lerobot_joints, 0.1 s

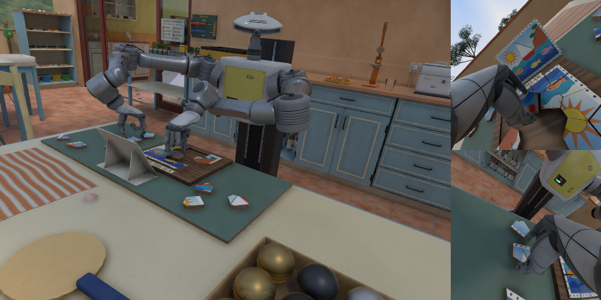R joints 85 55 -79 92 132 -96 -109, 567 -214 38, -2 1 -100, -95 31 2, 35, tips 13 15 134, 17 86 135, 7 47 80, -11 44 72. L joints 78 42 -82 130 35 -97 103, 587 37 53, 16 6 -99, -99 -1 -16, 31, tips 13 -15 134, 16 -78 136, 7 -47 75, -11 -44 67. Torso joints 528. Base. Camera 1250 690 444, -77 -52 -37, -58 81 8
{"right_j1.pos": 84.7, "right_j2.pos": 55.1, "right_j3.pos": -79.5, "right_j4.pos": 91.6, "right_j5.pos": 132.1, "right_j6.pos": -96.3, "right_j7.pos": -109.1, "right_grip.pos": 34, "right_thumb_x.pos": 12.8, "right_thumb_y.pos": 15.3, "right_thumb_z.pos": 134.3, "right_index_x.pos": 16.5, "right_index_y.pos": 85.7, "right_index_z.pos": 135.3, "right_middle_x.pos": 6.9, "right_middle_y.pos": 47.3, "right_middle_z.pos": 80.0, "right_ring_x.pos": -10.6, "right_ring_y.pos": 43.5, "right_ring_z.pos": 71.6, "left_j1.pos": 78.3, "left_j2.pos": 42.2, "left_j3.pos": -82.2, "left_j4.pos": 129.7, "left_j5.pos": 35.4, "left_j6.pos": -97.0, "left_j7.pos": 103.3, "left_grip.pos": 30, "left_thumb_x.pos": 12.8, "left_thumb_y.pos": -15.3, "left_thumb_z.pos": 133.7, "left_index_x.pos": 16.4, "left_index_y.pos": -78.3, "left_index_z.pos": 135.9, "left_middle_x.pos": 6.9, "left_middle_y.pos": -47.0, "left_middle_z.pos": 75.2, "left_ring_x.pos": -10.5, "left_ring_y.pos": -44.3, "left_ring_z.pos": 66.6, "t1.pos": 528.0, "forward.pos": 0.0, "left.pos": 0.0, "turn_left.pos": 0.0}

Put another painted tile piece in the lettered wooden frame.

{"right_j1.pos": 84.0, "right_j2.pos": 54.8, "right_j3.pos": -79.6, "right_j4.pos": 91.8, "right_j5.pos": 131.3, "right_j6.pos": -95.7, "right_j7.pos": -109.1, "right_grip.pos": 34, "right_thumb_x.pos": 12.8, "right_thumb_y.pos": 14.4, "right_thumb_z.pos": 134.2, "right_index_x.pos": 16.5, "right_index_y.pos": 85.9, "right_index_z.pos": 135.3, "right_middle_x.pos": 6.9, "right_middle_y.pos": 47.3, "right_middle_z.pos": 80.8, "right_ring_x.pos": -10.6, "right_ring_y.pos": 43.5, "right_ring_z.pos": 72.1, "left_j1.pos": 78.2, "left_j2.pos": 41.8, "left_j3.pos": -82.7, "left_j4.pos": 129.3, "left_j5.pos": 35.3, "left_j6.pos": -97.3, "left_j7.pos": 103.0, "left_grip.pos": 16, "left_thumb_x.pos": 11.8, "left_thumb_y.pos": -19.5, "left_thumb_z.pos": 134.0, "left_index_x.pos": 16.2, "left_index_y.pos": -74.0, "left_index_z.pos": 134.9, "left_middle_x.pos": 6.9, "left_middle_y.pos": -47.0, "left_middle_z.pos": 75.2, "left_ring_x.pos": -10.5, "left_ring_y.pos": -44.3, "left_ring_z.pos": 66.5, "t1.pos": 528.1, "forward.pos": 0.0, "left.pos": 0.0, "turn_left.pos": 0.0}
